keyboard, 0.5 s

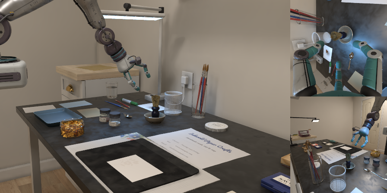R -20 220 1222, 57 79 23, -78 60 -14, 72, tips 0 -43 123, 37 21 123, -37 21 123. Camera 397, 0 22 97, 100 -1 0

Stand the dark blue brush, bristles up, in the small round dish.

> a4 r2 s1
